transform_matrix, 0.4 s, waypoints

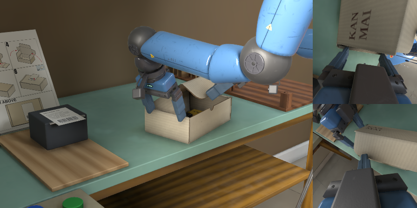R 416 44 135, 64 37 -67, 49 -87 0, 0. L 513 124 83, 3 -41 -91, -100 -6 0, 94. Base. Camera -181 964 466, 62 -72 -32, -76 -65 0
right matrix: 0.583 0.494 0.645 0.416 0.331 -0.869 0.368 0.044 0.742 -0.001 -0.670 0.135; gripper: 0.000
left matrix: 0.050 -0.998 0.026 0.513 -0.909 -0.056 -0.413 0.124 0.414 -0.003 -0.910 0.083; gripper: 0.094
base: 0.000 0.000 0.000

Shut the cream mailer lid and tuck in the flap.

right matrix: 0.581 0.495 0.646 0.444 0.331 -0.869 0.368 0.041 0.743 0.000 -0.669 0.112
left matrix: 0.055 -0.998 0.014 0.509 -0.913 -0.055 -0.403 0.124 0.403 0.010 -0.915 0.075
